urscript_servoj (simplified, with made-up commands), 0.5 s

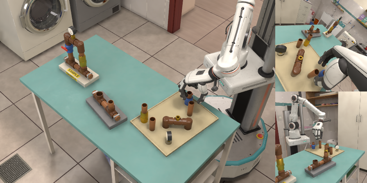R joints -48 5 124 -62 76 100, 437 217 134, 0 0 -100, 63 -78 0, 53, tips 21 29 176, 34 103 178, 9 104 178, -14 57 94, -30 56 85. Torso joints 483. Base. Camera 1128 1226 1397, -26 -65 -71, -93 36 0
servoj([-0.8344, 0.0794, 2.1678, -1.0906, 1.3264, 1.7467])
rq_move(156)
set_thumb([0.021, 0.029, 0.176])
set_index([0.034, 0.103, 0.178])
set_middle([0.009, 0.104, 0.178])
set_ring([-0.014, 0.057, 0.094])
set_little([-0.030, 0.056, 0.085])
set_torso([0.483])
set_base([0.000, 0.000, 0.0000])

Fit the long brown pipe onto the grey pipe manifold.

servoj([-0.8357, 0.1566, 2.1939, -1.0947, 1.2331, 1.8578])
rq_move(191)
set_thumb([0.023, 0.044, 0.174])
set_index([0.033, 0.095, 0.177])
set_middle([0.008, 0.093, 0.176])
set_ring([-0.014, 0.057, 0.091])
set_little([-0.029, 0.056, 0.082])
set_base([0.000, 0.000, 0.0002])
